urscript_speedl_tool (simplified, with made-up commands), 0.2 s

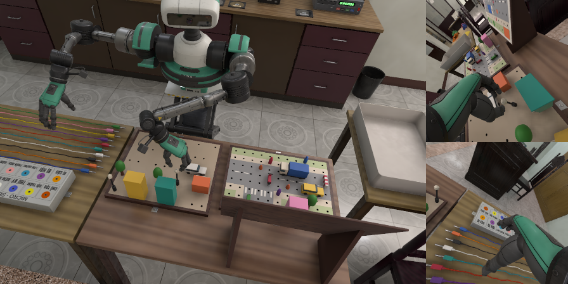R -545 767 815, 0 100 -1, -34 -1 -94, 96, tips 15 -12 123, 21 106 124, 4 106 125, -13 107 122, -28 104 102. L -95 849 657, -5 100 1, -98 -5 18, 27, tips 15 -26 124, 23 -68 126, 6 -68 125, -10 -40 66, -21 -39 60. Base. Camera 1790, 4 73 68, 100 -5 0

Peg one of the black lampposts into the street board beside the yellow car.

right: speedl(in_tool([0.000, 0.000, 0.000, 0.00, 0.00, 0.00]), a=5)
right: rq_move(0)
right: set_thumb([0.000, 0.000, 0.000])
right: set_index([0.000, 0.000, 0.000])
right: set_middle([0.000, 0.000, 0.000])
right: set_ring([0.000, 0.000, 0.000])
right: set_little([0.000, 0.000, 0.000])
left: speedl(in_tool([0.000, -0.006, 0.034, 0.02, 0.00, 0.00]), a=5)
left: rq_move(184)
left: set_thumb([0.000, 0.000, 0.000])
left: set_index([0.000, 0.000, 0.000])
left: set_middle([0.000, 0.000, 0.000])
left: set_ring([0.000, 0.000, 0.000])
left: set_little([0.000, 0.000, 0.000])
set_base([0.000, 0.000, 0.00])
